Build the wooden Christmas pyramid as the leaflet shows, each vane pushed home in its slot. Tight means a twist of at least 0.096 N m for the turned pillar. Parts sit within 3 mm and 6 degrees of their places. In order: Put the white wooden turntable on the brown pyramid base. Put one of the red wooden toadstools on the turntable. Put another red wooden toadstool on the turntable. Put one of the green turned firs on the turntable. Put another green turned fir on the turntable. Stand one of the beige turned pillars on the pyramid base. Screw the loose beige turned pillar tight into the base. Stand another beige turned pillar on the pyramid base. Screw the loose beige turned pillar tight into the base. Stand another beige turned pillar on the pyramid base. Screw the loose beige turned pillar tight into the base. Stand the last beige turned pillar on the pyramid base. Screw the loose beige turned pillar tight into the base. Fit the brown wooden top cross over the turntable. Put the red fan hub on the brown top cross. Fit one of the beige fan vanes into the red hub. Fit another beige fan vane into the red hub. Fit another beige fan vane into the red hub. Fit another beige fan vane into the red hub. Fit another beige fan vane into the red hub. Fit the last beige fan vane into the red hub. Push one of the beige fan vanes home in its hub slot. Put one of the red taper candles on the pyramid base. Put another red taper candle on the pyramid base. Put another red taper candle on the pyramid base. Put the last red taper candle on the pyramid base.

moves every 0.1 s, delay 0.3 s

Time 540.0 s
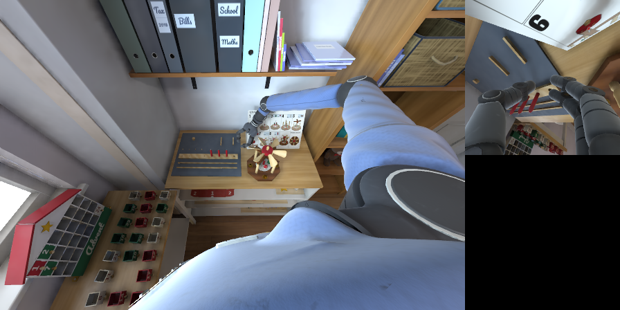C554 R515720437455589491569528433026t500475676i515524678m485524678e614582375 E477553

R484508483495506507500
R490505489497503506500
R495502493499502504500
hold
R499499498
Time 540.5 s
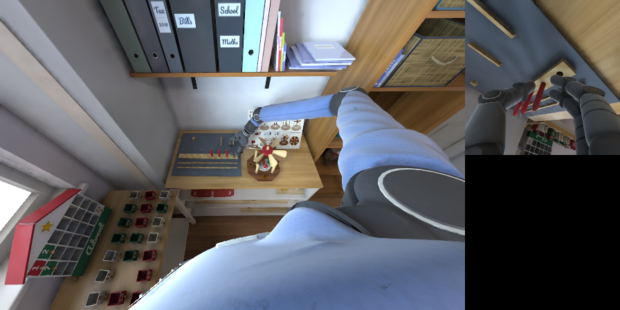C554 R500727425448585491555525420026t500475676i515524678m485524678e613591373 E477553

hold
hold
hold
hold
hold
